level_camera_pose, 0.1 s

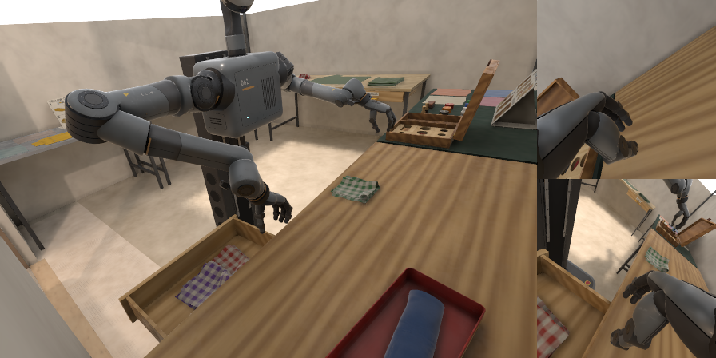R -49 507 663, -5 100 -6, 64 8 77, 60, tips 17 9 124, 27 85 125, 6 85 124, -16 85 121. L 463 416 1145, 18 98 -11, -87 21 44, 28, tips 17 -25 124, 26 -69 125, 6 -69 125, -15 -69 121. Base. Camera 1379, -5 47 88, 99 11 0
R488627416495600494564508577060t500500500i500500500m500500500r500500500 L616604536518598489413521544028t500500500i500500500m500500500r500500500 B500500500

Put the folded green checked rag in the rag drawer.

R500626420496600495564506577060
